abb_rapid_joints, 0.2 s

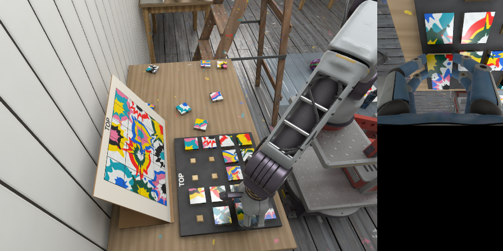R joints -39 35 106 0 39 129, 712 345 55, 0 1 -100, 0 -100 -1, 45, tips 18 -31 146, 18 30 146, -18 30 146, -18 -31 146. Torso joints 386. Camera 896 555 746, -5 -62 -78, -100 9 -1
MoveAbsJ [-39.2,34.6,106.3,0.4,38.6,128.8], vmax, fine, tool0;
g_MoveTo 45.0;
Set_thumb [18.4,-30.9,146.2];
Set_index [18.4,30.1,146.0];
Set_middle [-18.4,30.0,146.0];
Set_ring [-18.4,-31.1,146.4];
Set_torso [386.3];

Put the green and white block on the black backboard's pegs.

MoveAbsJ [-39.2,35.8,106.6,0.4,37.0,128.8], vmax, fine, tool0;
g_MoveTo 30.2;
Set_thumb [18.4,-21.8,144.1];
Set_index [18.4,16.7,142.5];
Set_middle [-18.4,17.2,142.8];
Set_ring [-18.4,-16.6,142.9];
